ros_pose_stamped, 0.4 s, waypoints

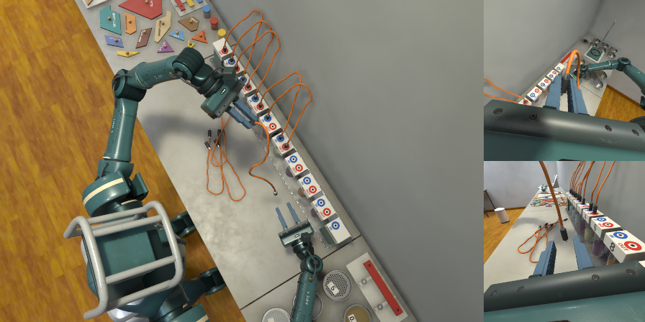R 506 -49 162, 10 98 -15, 98 -8 17, 30. L 461 161 547, 40 -78 -47, -89 -46 0, 12. Base. Camera 235 -139 1429, 17 23 -96, 88 -48 4
right_pose: {position: {x: 0.5059, y: -0.0488, z: 0.1624}, orientation: {x: -0.518, y: -0.553, z: -0.520, w: 0.394}}
right_gripper: {position: 0.0305}
left_pose: {position: {x: 0.4614, y: 0.1609, z: 0.5474}, orientation: {x: 0.733, y: -0.447, z: 0.437, w: 0.269}}
left_gripper: {position: 0.0125}
base: {forward: 0.0000, left: 0.0000, turn_left: 0.000}

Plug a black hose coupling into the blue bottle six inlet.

right_pose: {position: {x: 0.5111, y: 0.0124, z: 0.1505}, orientation: {x: -0.504, y: -0.541, z: -0.539, w: 0.403}}
left_pose: {position: {x: 0.4612, y: 0.1608, z: 0.5475}, orientation: {x: 0.733, y: -0.446, z: 0.437, w: 0.270}}
left_gripper: {position: 0.0000}
